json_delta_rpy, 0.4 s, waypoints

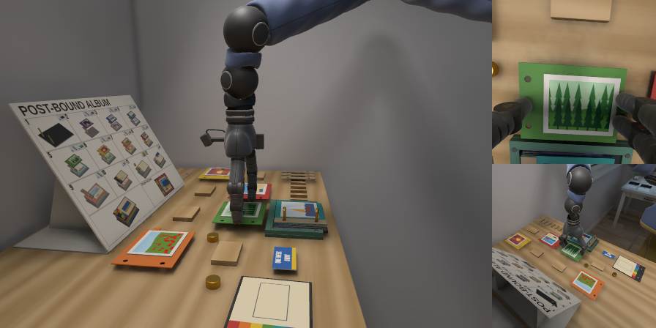R 694 -251 38, -1 0 -100, 35 -94 0, 100, tips 0 -63 177, 15 60 178, -15 60 178. Base. Camera 347 365 295, 46 -85 -23, -88 -48 -1

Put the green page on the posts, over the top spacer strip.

{"arm": {"position": {"x": -11.5, "y": -6.6, "z": 53.4}, "rotation": {"roll": 0.1, "pitch": 0.1, "yaw": 0.0}, "grip": 0.56, "thumb": {"thumb_x": 0.0, "thumb_y": 8.9, "thumb_z": 0.0}, "index": {"index_x": 0.0, "index_y": -5.6, "index_z": -0.2}, "middle": {"middle_x": 0.0, "middle_y": -8.2, "middle_z": 0.1}}}
